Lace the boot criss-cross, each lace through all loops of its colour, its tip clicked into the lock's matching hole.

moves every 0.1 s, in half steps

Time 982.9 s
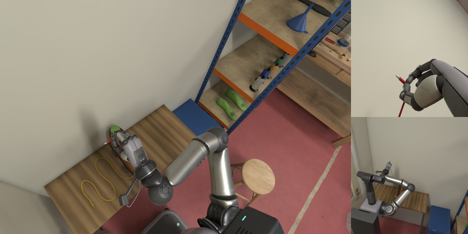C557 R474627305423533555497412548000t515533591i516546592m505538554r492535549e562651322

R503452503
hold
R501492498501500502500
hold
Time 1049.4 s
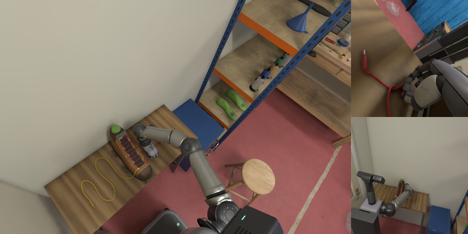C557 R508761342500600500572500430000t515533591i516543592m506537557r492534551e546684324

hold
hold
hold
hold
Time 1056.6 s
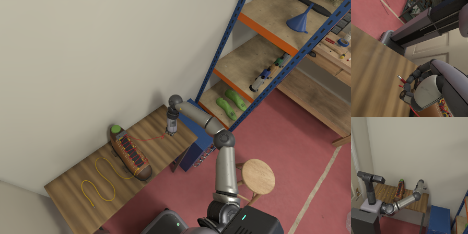C557 R527727367471594517522524405000t515533590i516546591m505538554r492535548e581669329

R566376549526532559500
R566378549526532559500
R564380548526532557500
R556392544523528552500
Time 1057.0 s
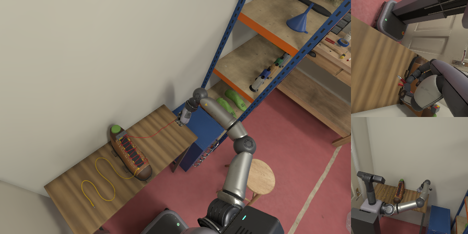C557 R537708376449578536496540408000t515533590i516546591m505538554r492535548e602669323

R546412535518524542500
R531440525513516528500
hold
hold
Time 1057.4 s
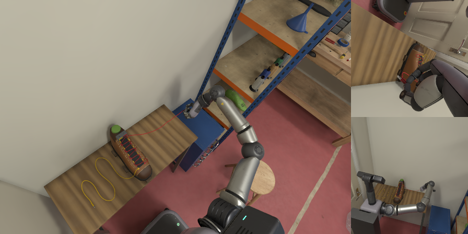C557 R543696381440564547479545413000t515533590i516546591m505538554r492535548e610671320

R500494500501502502500
hold
hold
hold
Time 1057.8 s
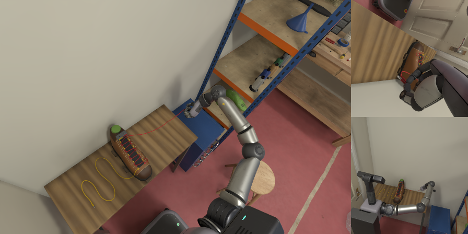C557 R543696381439563548478545413000t515533590i516546591m505538554r492535548e610672320

hold
hold
hold
hold
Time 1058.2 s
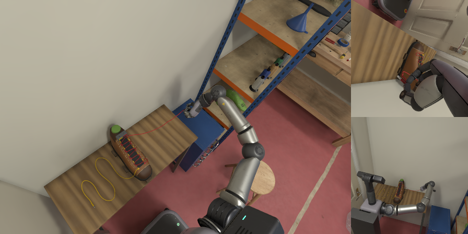C557 R543696381439563548478545413000t515533590i516546591m505538554r492535548e610672320

hold
hold
hold
hold
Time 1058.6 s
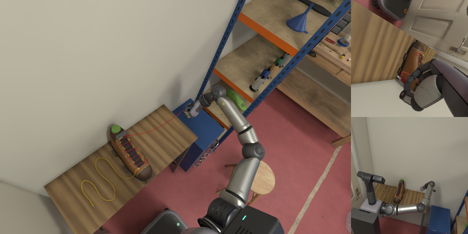C557 R543696381439563548478545413000t515533590i516546591m505538554r492535548e610672320

hold
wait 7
R482494491498500506500
R460488481496500514500
R422478465493500525500
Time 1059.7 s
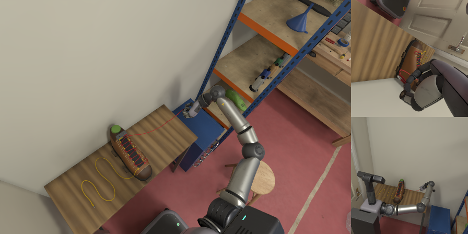C557 R540695380437562548476543413000t515533590i516546591m505538554r492535548e610672320

R389470452491500535500
R361464440488500544500
R344460431487500548500
R337458427486500552500
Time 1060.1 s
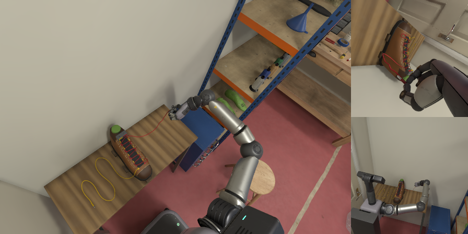C557 R519689372425549544468532411000t515533590i516546591m505538554r492535548e608671321

R333460426485500554500
R337470427486500552500e459508520
R345486429487500550500e452520524
R359508433488500546500e452544526
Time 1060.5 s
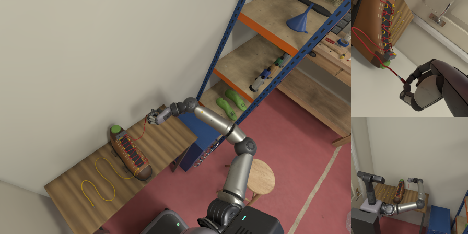C557 R494685361414531541462516409000t515533590i516546591m505538554r492535548e602671324

R372528437491500543500e450556526
R383544442491502541500e448574525
R396554447490502537500e445586518
R415560454492502531500e451590514
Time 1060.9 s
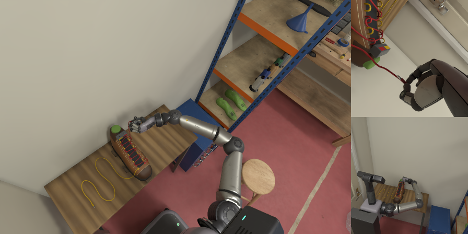C557 R476690352410515540460503409000t515533590i516546591m505538554r492535548e594680328

R435564466494502523500e459590506
R459562476e473578499
R479554486498500508500e485562496
R491538494
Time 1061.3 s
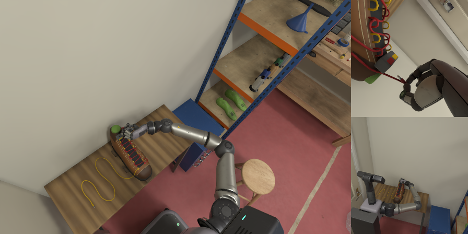C557 R469699349409509541459498409000t515533590i516546591m505538554r492535548e588693328

hold
hold
hold
hold
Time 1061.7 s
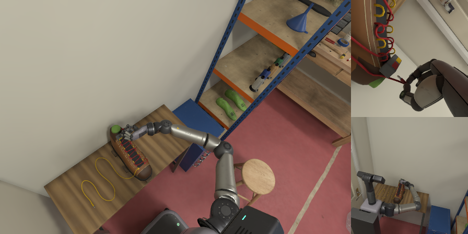C557 R469701349409508541459497409000t515533590i516546591m505538554r492535548e588695328

hold
Rt501507496i502493496m500500501
Rt502512493i503488493
Rt502515491i503486491m500499500r500501500
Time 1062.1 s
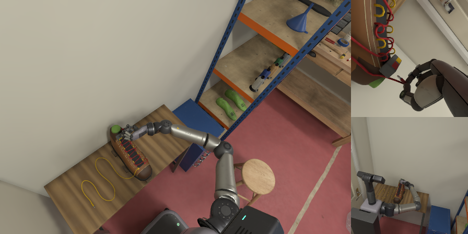C557 R469701349409508541459497409000t515533590i516545591m505538555r492535548e588695328

Rm500500499r500501499
hold
Ri503486490
Rm500500499
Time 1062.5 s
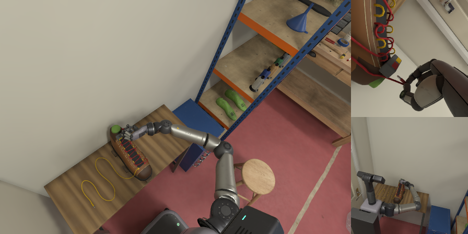C557 R469701349409508540459497409000t515533590i516545591m505538554r492536547e588695328

hold
hold
hold
hold
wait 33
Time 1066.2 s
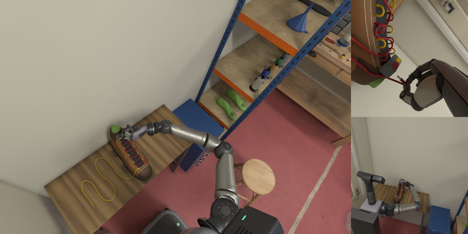C557 R469701349409508541459497409000t515533590i516545591m505538553r492536547e588695328

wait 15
R500504494502500494500
R500508494503500490500
R500512494503500490500e498496501
R499514496502502492500e502504499
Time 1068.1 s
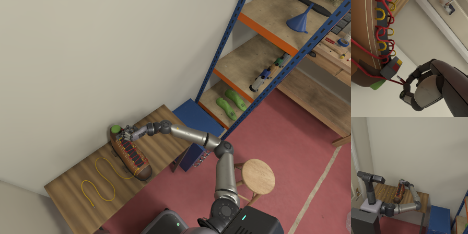C557 R469702348409511541459499409000t515533590i516545591m505538553r492536547e588694328

R499514496e501510498
R499510496e501510498
Re501510498
R499506496
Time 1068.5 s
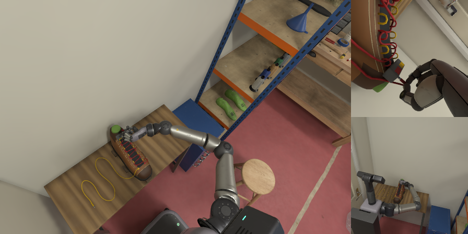C557 R469704348410512542458501409000t515533590i516545591m505538553r492536547e588695328

R499504498
hold
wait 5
R499506498
R496510499
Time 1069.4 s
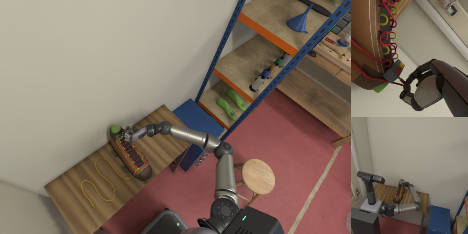C557 R469704348410512542458501409000t515533590i516545591m505538553r492536547e588696328

hold
R496510499
hold
hold
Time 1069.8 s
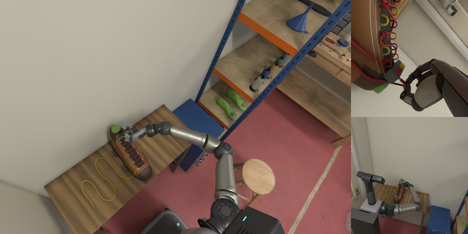C557 R469705348410512541458501409000t514533590i516545591m505538553r492536547e587696328

hold
R498512501496500501500t504518488i504483488e497518497
R498516501493500502500t505524481i505478481e497524495
R497520503489500503500t506524480i506478480e496532493
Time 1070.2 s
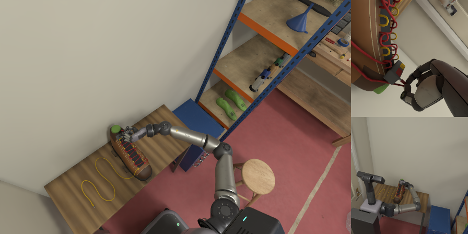C557 R469705348410512541458499409000t513533590i516546592m505538553r492536547e587698328

R495522503489502503500t506525480i506477480e496532493
R495520503i506477479e497524495
Re499516496
hold
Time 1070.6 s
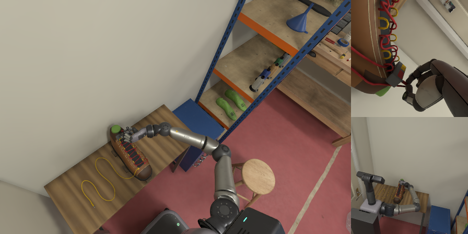C557 R469706348410512541458494409000t510535590i516546592m505538553r492536547e587701327

R497514503498500499500
hold
hold
R498506499t507519486i505480484
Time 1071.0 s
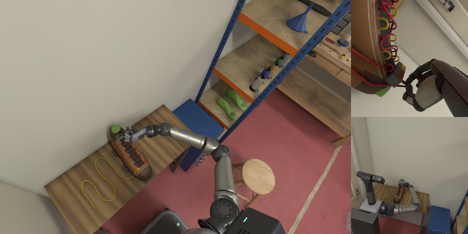C557 R469706348410512541458494410000t510535590i516546592m505538553r492536547e587701327

R499500498t503507496i502492496
Rt500499500i500501500
R501498498t500498500i499502500
R501498498t500496500i498504500
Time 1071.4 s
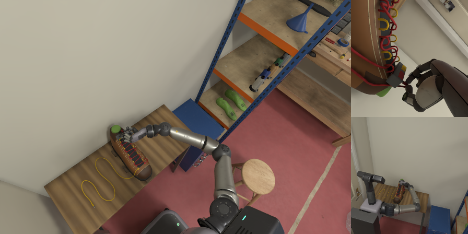C557 R469706348410513541458494410000t510533590i516547592m505538553r492536547e587701327

Rt500495500i499505500
Rt502494500m500499504r500499504
R499496498t504496500m500499506
R498490499503500503500i500501499m500499507r500499505
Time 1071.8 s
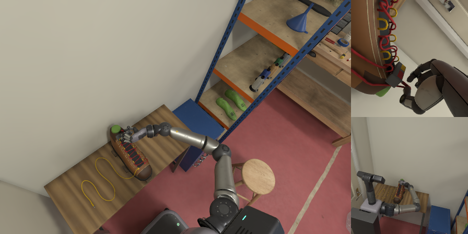C557 R469706348410513541458494410004t512528590i515552592m505536557r492535551e587701327

R498482499507500506500m500500505r500499504e499510498
R499474502512500509500m500500504r500499504e499514498
R499470502513500512500t501500500
R499470502515500512500
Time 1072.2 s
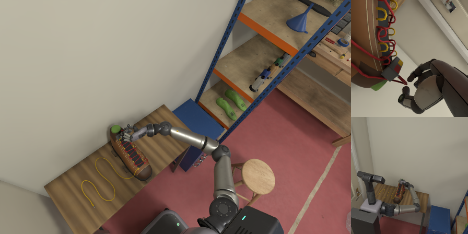C557 R469702349409506542458497409005t514527590i515552591m505536562r492534555e587702327

R499472502515498512500
R500480500
R500488500
hold
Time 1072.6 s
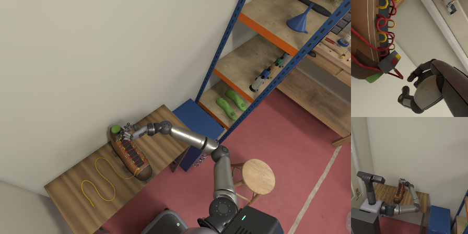C557 R469699349409500541459500409005t514527590i515552591m505536562r492534555e587703326

hold
hold
R501500504
R501502511
R502506515500502500500
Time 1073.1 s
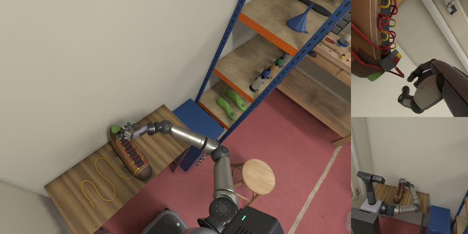C557 R469699350409500541459500409005t514527590i515552591m505536562r492534555e587703326

R502508515
R502510509
R501508504
R500506500
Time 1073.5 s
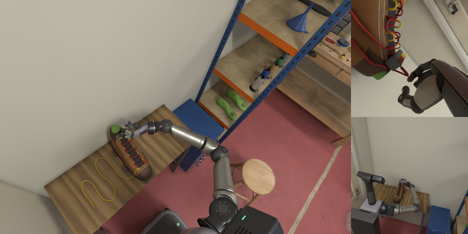C557 R470701352409500542458500409005t514527590i515552591m505536562r492534555e586704326

hold
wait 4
R499502498
R499504498
R499506498
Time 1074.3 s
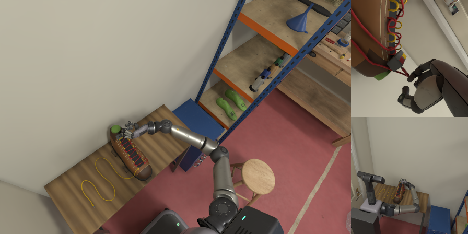C557 R469701352409500542458500409005t514527590i515552591m505536562r492534555e586704326

R499506498i499499500
R498506499
Ri500499500
hold
